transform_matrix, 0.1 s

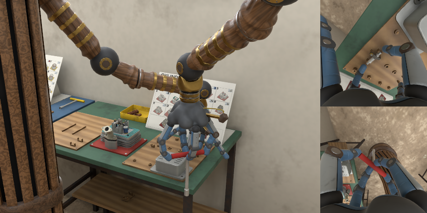R 314 -353 238, 0 0 -100, -91 42 0, 103, tips 0 -61 178, 14 0 178, 0 61 178, -13 0 178. L 644 -76 25, -3 6 -100, -94 -33 1, 76, tips 0 48 179, 144 0 160, 0 -48 179, -146 0 158. Base. Camera -441 -1088 807, 61 70 -36, 75 -66 0
right matrix: -0.421 -0.907 -0.003 0.314 -0.907 0.421 0.001 -0.353 0.000 0.003 -1.000 0.238; gripper: 0.103; thumb: 0.000 -0.061 0.178; index: 0.014 0.000 0.178; middle: 0.000 0.061 0.178; ring: -0.013 0.000 0.178
left matrix: 0.332 -0.943 -0.027 0.644 -0.941 -0.333 0.060 -0.076 -0.065 0.006 -0.998 0.025; gripper: 0.076; thumb: 0.000 0.048 0.179; index: 0.144 0.000 0.160; middle: 0.000 -0.048 0.179; ring: -0.146 0.000 0.158
base: 0.000 0.000 0.000

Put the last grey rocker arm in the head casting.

right matrix: -0.421 -0.907 -0.004 0.314 -0.907 0.421 0.001 -0.353 0.000 0.004 -1.000 0.239; gripper: 0.088; thumb: -0.001 -0.031 0.169; index: -0.020 0.000 0.152; middle: 0.001 0.020 0.164; ring: 0.021 0.000 0.153
left matrix: 0.332 -0.943 -0.024 0.645 -0.941 -0.333 0.058 -0.077 -0.063 0.004 -0.998 0.020; thumb: 0.000 0.047 0.179; index: 0.146 0.000 0.157; ring: -0.146 0.000 0.157
